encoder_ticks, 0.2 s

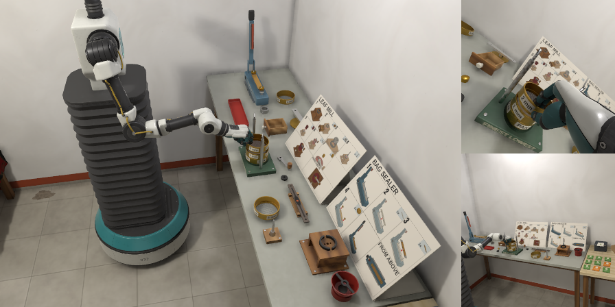R joints 9 15 93 15 -42 0, 564 -316 119, 38 1 -93, 93 1 38, 1, tips 15 38 124, 24 54 126, 6 54 126, -10 43 56, -22 42 51. Torso joints 429. Base. Camera 256 -1653 1215, 13 75 -65, 98 -18 0
2150,2215,3105,2216,1566,2052,1,15,38,124,24,54,126,6,54,126,-10,43,56,-22,42,51,429,0,0,2048

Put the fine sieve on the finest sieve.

2155,2212,3094,2216,1573,2047,0,17,54,118,22,47,123,6,46,121,-10,43,56,-21,42,51,429,0,0,2048
